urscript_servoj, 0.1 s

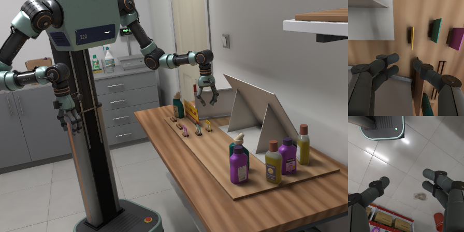R joints -36 38 139 29 -96 27, 234 -300 215, 0 0 -100, 100 0 0, 57, tips 0 -37 145, 12 36 146, -12 36 146. L joints 10 20 88 20 -97 53, 472 357 153, 2 -1 -100, -60 -80 0, 24, tips 0 21 146, 12 -20 146, -12 -20 146. Torso joints 918. Base. Camera 1371 -968 667, -61 71 -34, 78 62 -10
servoj([-0.6324, 0.6552, 2.4311, 0.5117, -1.6672, 0.4789]) # right
rq_move(141) # right
set_thumb([0.000, -0.037, 0.145]) # right
set_index([0.012, 0.036, 0.146]) # right
set_middle([-0.012, 0.036, 0.146]) # right
servoj([0.1696, 0.3436, 1.5294, 0.3539, -1.6848, 0.9206]) # left
rq_move(207) # left
set_thumb([0.000, 0.021, 0.146]) # left
set_index([0.012, -0.020, 0.146]) # left
set_middle([-0.012, -0.020, 0.146]) # left
set_torso([0.918])
set_base([0.000, 0.000, 0.0000])

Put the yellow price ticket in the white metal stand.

servoj([-0.6335, 0.6546, 2.4321, 0.5109, -1.6670, 0.4788]) # right
rq_move(140) # right
set_thumb([0.000, -0.038, 0.145]) # right
set_index([0.012, 0.037, 0.146]) # right
set_middle([-0.012, 0.037, 0.146]) # right
servoj([0.2110, 0.2435, 1.4218, 0.2440, -1.6322, 0.9218]) # left
set_base([0.000, 0.000, 0.0002])
